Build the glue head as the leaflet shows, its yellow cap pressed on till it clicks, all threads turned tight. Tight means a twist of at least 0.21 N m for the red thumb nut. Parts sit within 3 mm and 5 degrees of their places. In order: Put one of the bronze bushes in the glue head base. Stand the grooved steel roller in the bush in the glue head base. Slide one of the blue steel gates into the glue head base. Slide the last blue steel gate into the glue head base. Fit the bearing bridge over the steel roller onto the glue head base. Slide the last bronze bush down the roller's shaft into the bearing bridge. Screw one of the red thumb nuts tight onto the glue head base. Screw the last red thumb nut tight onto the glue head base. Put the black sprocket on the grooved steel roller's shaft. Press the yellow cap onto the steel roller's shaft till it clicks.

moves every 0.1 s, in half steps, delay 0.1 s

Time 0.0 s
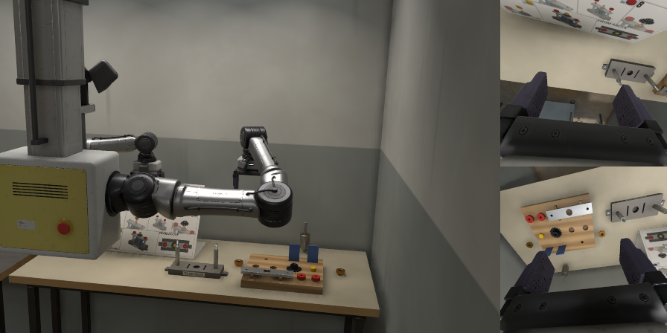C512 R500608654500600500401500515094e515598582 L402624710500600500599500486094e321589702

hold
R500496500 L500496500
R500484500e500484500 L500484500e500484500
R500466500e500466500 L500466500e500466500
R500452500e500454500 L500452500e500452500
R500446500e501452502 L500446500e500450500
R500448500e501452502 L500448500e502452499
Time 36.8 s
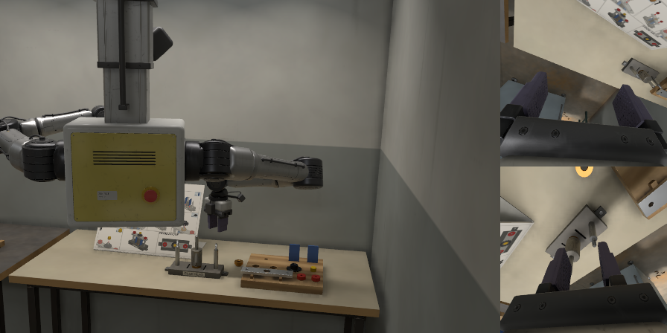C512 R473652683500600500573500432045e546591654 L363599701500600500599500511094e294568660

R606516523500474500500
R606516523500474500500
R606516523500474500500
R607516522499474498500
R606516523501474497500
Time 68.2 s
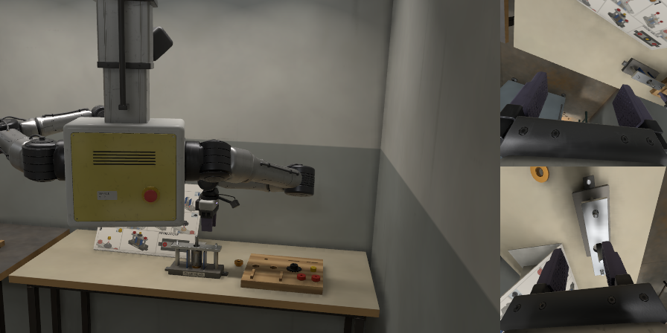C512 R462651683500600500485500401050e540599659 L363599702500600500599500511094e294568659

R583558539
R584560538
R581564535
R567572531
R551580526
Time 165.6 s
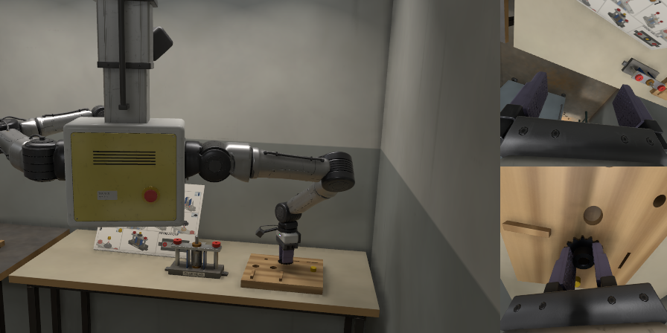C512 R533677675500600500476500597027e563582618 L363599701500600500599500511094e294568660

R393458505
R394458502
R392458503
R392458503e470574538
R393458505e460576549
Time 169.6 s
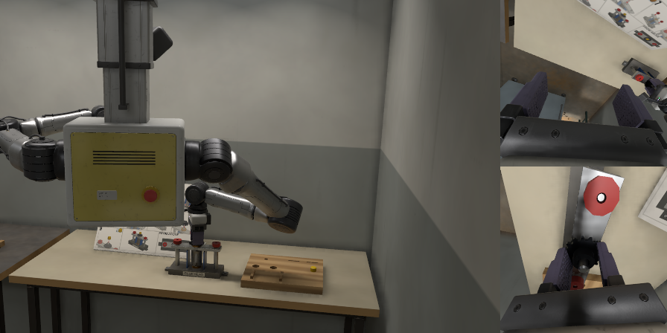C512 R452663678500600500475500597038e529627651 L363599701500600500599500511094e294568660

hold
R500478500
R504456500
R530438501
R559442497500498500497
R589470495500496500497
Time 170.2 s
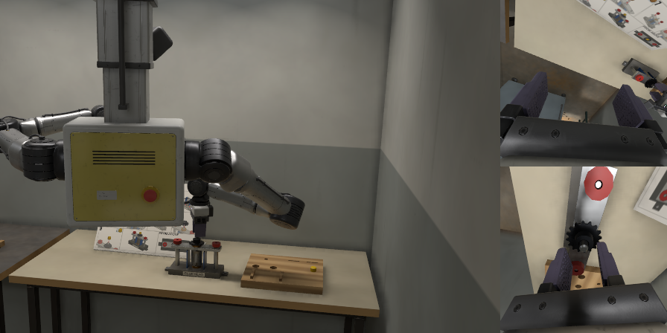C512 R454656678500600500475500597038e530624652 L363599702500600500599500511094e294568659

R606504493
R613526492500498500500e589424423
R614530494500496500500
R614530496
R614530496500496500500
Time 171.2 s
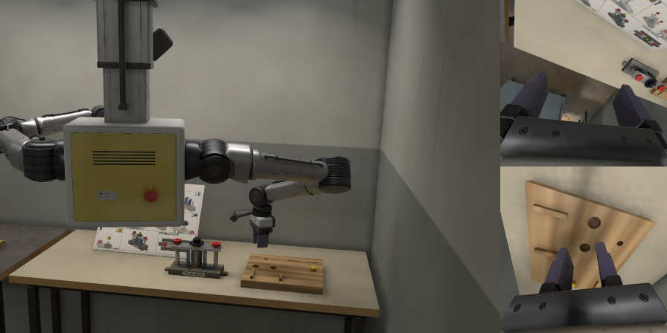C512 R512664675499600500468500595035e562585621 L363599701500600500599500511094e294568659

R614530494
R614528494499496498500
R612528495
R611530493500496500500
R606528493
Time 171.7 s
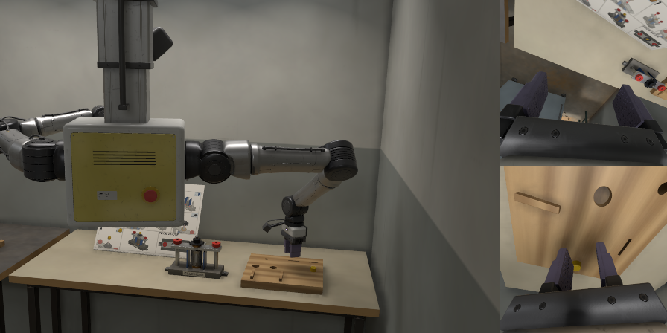C512 R542671673500600500466500594035e564572616 L363599702500600500599500511094e294568659

R587524494500496500500
R562516498
R531508500
R511502499
R500500500
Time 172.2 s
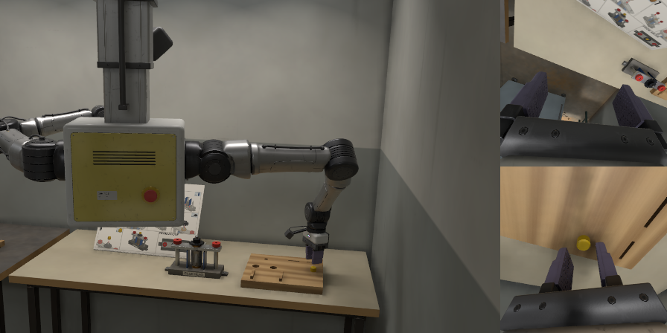C512 R559676672499600500463500593035e564571615 L363599701500600500599500511094e294568660

hold
R500502500
R500514500
R500526500
R497532499
R498530501
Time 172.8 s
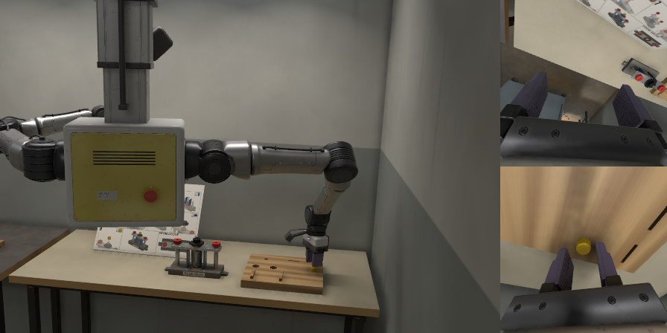C512 R558679672499600500464500593035e564574616 L363599702500600500599500511094e294568660

R500526500
R500522500
R500514500
hold
hold
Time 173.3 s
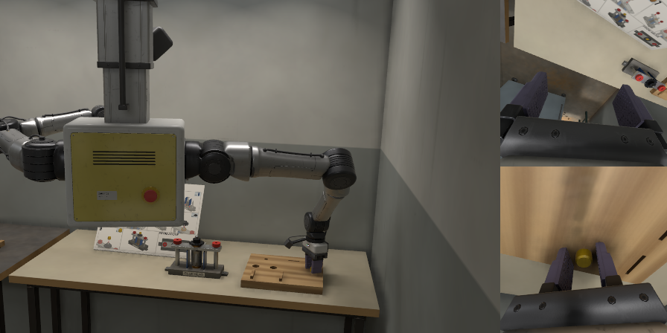C512 R558685672499600500464500593035e563579617 L363599701500600500599500511094e294568660

R500498500500500500465
hold
hold
hold
hold
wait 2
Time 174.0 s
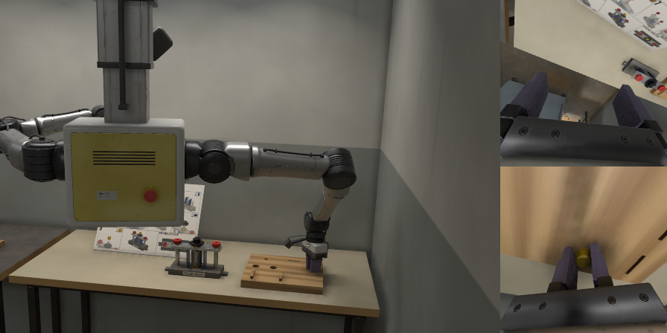C512 R558685672499600500464500593021e563579617 L363599701500600500599500511094e294568660

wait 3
R492484502
R476468501
R442460505
R408464504
R388468505
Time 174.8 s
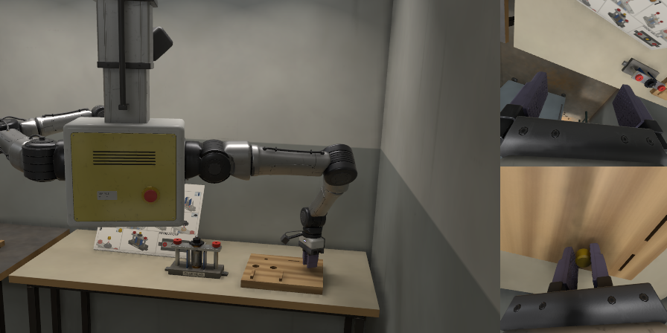C512 R555680672500600500464500593021e564575616 L363599702500600500599500511094e294568660

R386468504500500500500
R388468505
R389468507
R386468506
R386466506
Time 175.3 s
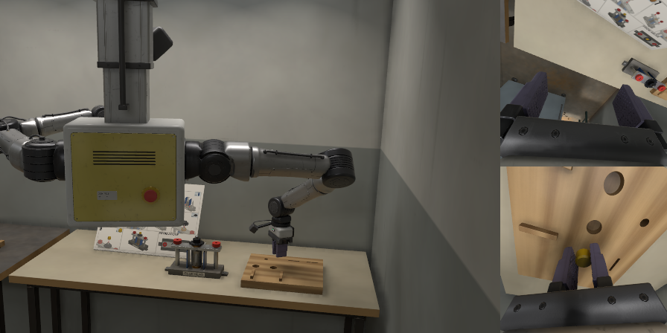C512 R524671674500600500464500593021e563580618 L363599701500600500599500511094e294568660

R388468505
R388468505e475566544
R386468506e468572552
R387468508
R386470506
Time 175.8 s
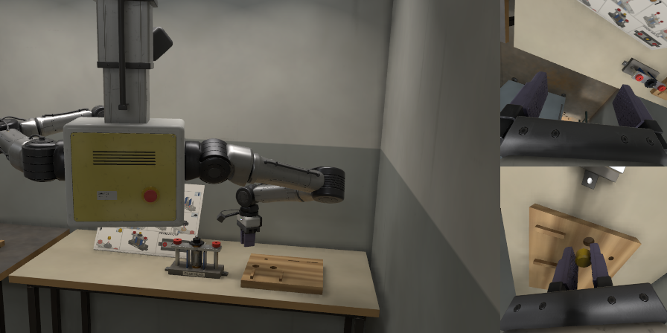C512 R495662676500600500464500593021e558596627 L363599701500600500599500511094e294568660

R388468505
R388468505
R388468505500498500500
R390470504
R400476506
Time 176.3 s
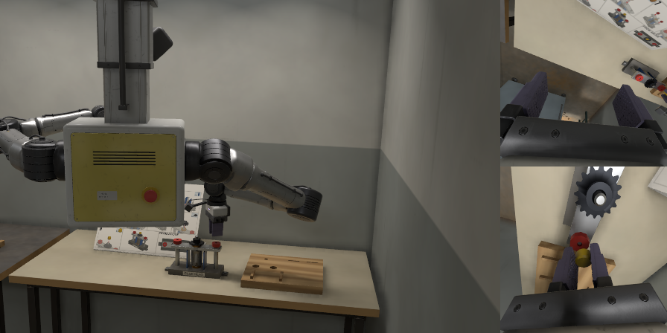C512 R466654678500600500463500593021e541616645 L363599702500600500599500511094e294568660

R435498504
R471516501
R496518497
hold
R501502502
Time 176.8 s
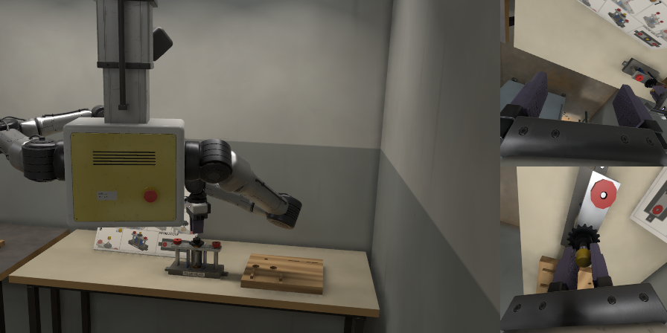C512 R452653678500600500463500593021e528625654 L363599701500600500599500511094e294568660

hold
hold
hold
R500508500
R502516499
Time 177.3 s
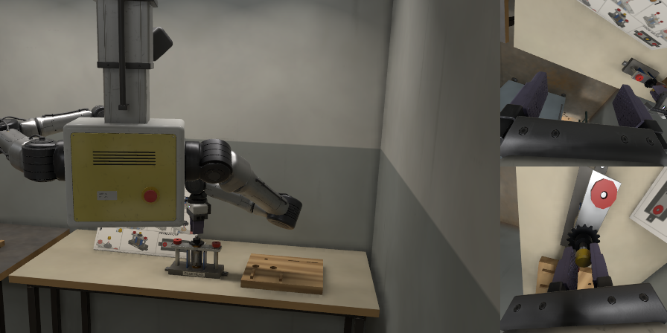C512 R452654678500600500463500593021e528625654 L363599702500600500599500511094e294568660

R502518499
R500514500
R500514500
R500518500
R500518500
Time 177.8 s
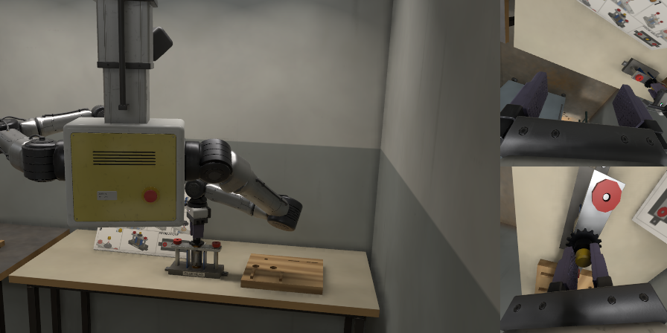C512 R452657678500600500463500593021e528626652 L363599702500600500599500511094e294568660

R500518500
R500524500
R502528499e504502494
R502528499e503500496
hold
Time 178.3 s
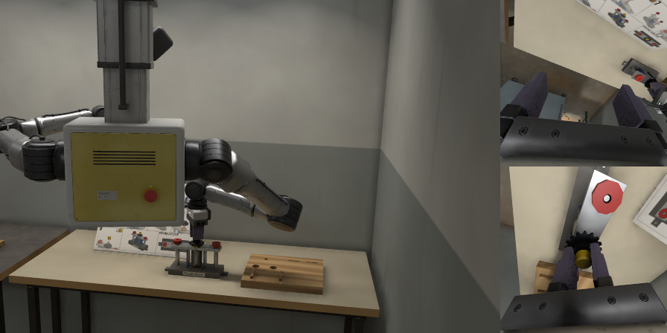C512 R452659678500600500462499593022e528626652 L363599702500600500599500511094e294568660

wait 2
R499512498
R499508498
R499502498
R499498498
R499496498
hold
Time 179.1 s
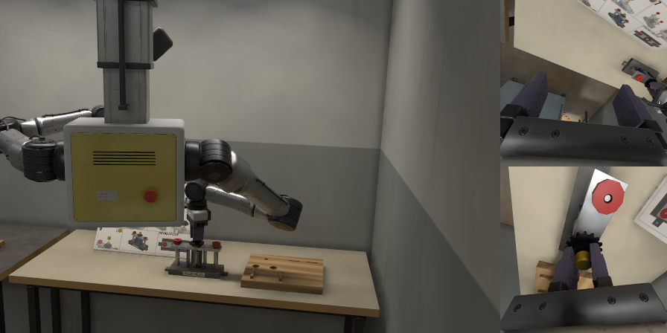C512 R452660678500600500463500593021e529626652 L363599702500600500599500511094e294568660

R500496500
hold
R500496500500500500511
hold
hold
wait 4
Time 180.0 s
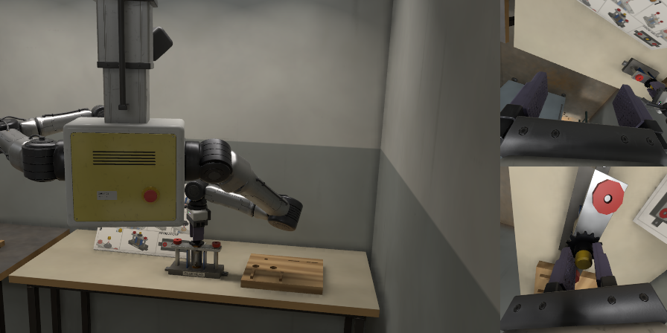C512 R452659678500600501463499593032e529625652 L363599701500600500599500511094e294568660

hold
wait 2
R500482500
R503458501498500501538
R511428504500496500500e513458525
R524412503500488500500e527430531
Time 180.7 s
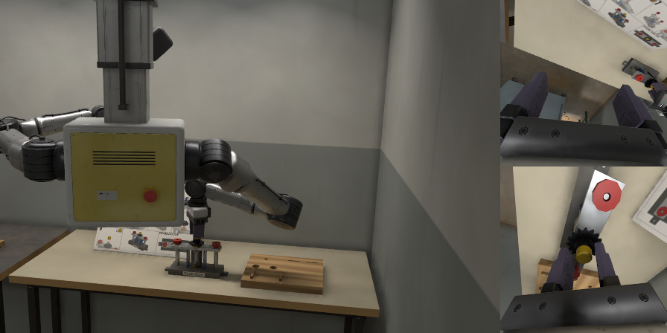C512 R452655678500600500463500593032e529624654 L363599701500600500599500511094e294568660

R543414505500478500500e548406520
R562432507500470500500e560412494
R573450508500464500500e563426470
R575464507498462501500
R574470509500462500500
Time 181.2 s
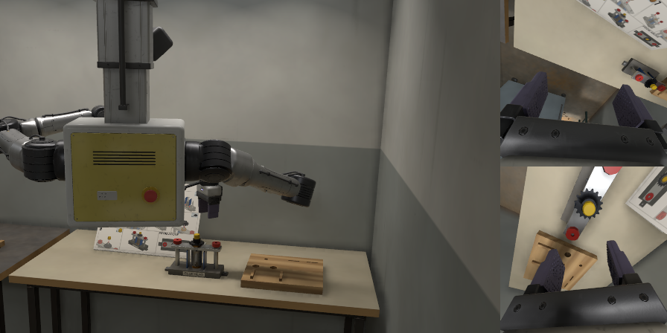C512 R464636680500600501444499583066e541605655 L363600702500600500599500511094e294568660

R573472510499464498500
R563476509499470498500
R547480505500476500500
R524490503500486500500
hold
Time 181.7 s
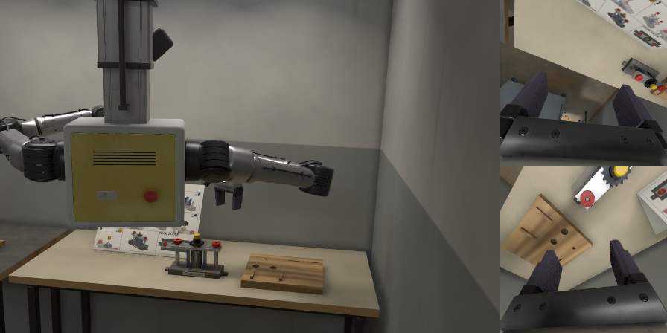C512 R481630681500600500423500564070e552593643 L363599702500600500599500511094e294568660

R500500500
hold
hold
hold
hold
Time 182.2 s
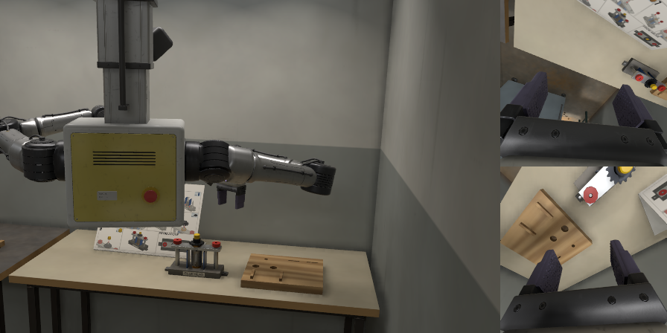C512 R482629682500600500422500562070e553592642 L363599701500600500599500511094e294568660

hold
hold
hold
hold
hold
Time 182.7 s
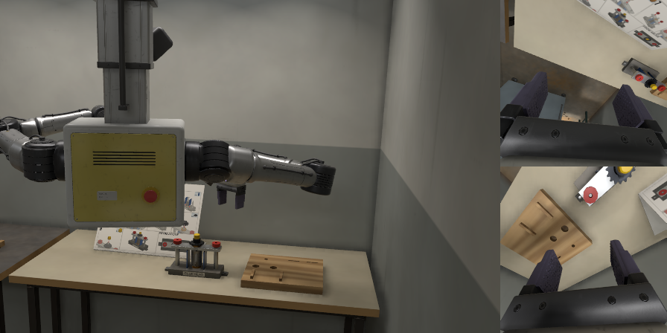C512 R482629682500600500422500562070e553592642 L363599702500600500599500511094e294568660

hold
hold
hold
hold
hold
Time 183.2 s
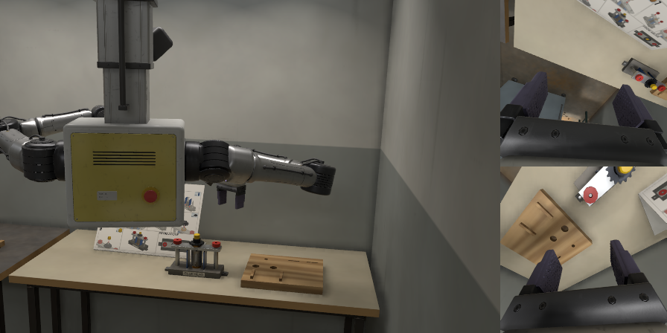C512 R482629682500600500422500562070e553592642 L363599702500600500599500511094e294568660

done
